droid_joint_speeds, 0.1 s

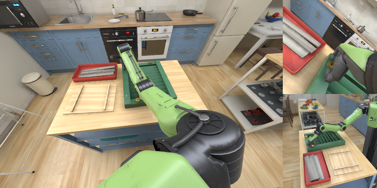R joints 56 12 56 -76 11, 736 -300 60, 0 0 -100, 94 -33 0, 23, tips 17 21 106, 17 73 107, 6 44 74, -10 40 66. Torso joints 642. Base. Head -35 52. Camera 112 -43 540, 51 -35 -79, -57 -82 0

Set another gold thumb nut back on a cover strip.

[0.08, 0.04, 0.14, -0.21, -0.03, 0.76, 0.000, 0.000, 0.000, 0.000, 0.000, 0.000, 0.000, 0.000, 0.000, 0.000, 0.000, 0.000, 0.000, 0.000, 0.000, 0.00, 0.00, 0.00]
